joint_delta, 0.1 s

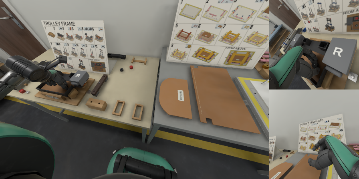R joints 3 40 40 117 108 -63 4, 471 -324 988, 26 84 -48, 90 -2 44, 17, tips 15 24 124, 15 69 126, 7 43 74, -10 40 66, -21 39 60. L joints -33 60 49 131 39 -88 69, 391 495 826, 0 -1 -100, -58 -82 0, 22, tips 15 -29 125, 24 -66 126, 6 -66 126, -10 -40 65, -21 -39 59. Torso joints 158. Base. Head 14 40. Camera 183 21 1188, 57 19 -80, 24 -97 -6

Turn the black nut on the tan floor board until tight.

R499499503503501499501499t500500500i500500500m500500500r500500500l501500500 L484487519501512527446495t500496499i500501499m500502499r500500500l500500501 B500500500
